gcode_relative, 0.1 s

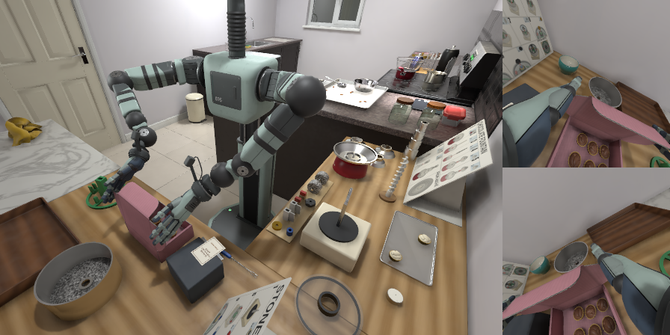R 566 -33 175, 40 84 -37, 78 -52 -35, 24, tips 47 87 62, 22 119 83, 4 129 85, -15 125 78. L 569 107 177, 29 -89 -36, -84 -42 34, 26, tips 47 -87 63, 23 -121 81, 4 -130 84, -15 -123 80. Base. Camera 809 564 651, -68 -44 -58, -55 83 2

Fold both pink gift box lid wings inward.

T1 G91 G1 X-3.9 Y1.7 Z-0.2 A0.0 B0.0 C0.0 S24.0
T2 G91 G1 X-4.3 Y-0.6 Z-0.8 A0.0 B0.0 C0.0 S25.0
